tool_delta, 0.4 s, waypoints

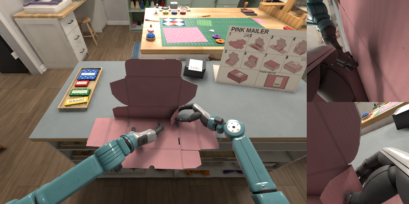R 107 493 364, -94 34 2, 2 0 100, 23, tips 15 27 124, 21 67 126, 4 65 126. L -30 515 312, -5 56 83, -99 4 -9, 96, tips 15 9 123, 21 -102 125, 4 -104 125. Base. Head 0 48. Camera 1330, 0 74 67, 100 0 0

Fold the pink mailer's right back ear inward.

R479506441500491500525t500487500i500513499m500515499 L504500502500502499499t511497501i501496498m500500500 B500500500
